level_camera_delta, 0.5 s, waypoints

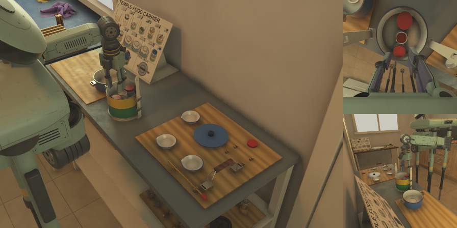R -224 807 1178, 0 100 1, 90 0 -43, 42. Base. Camera 1742, 0 63 78, 100 0 0

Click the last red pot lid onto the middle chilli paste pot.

R553406481499501500500
